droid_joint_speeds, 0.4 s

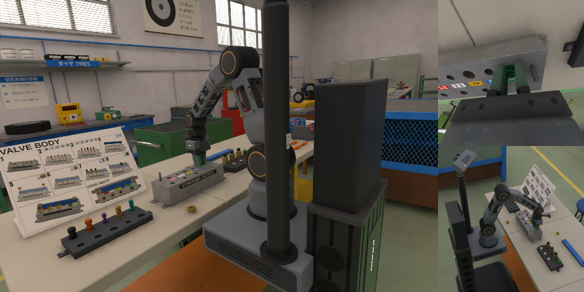R joints 8 15 116 0 49 -10, 450 -58 940, 1 0 -100, 2 -100 0, 17. Torso joints 465. Base. Camera -321 617 1262, 67 -70 -24, -73 -68 -7

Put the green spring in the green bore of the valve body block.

[0.00, 0.00, 0.00, 0.00, -0.01, 0.00, 0.66, 0.000, 0.000, 0.000, 0.000]
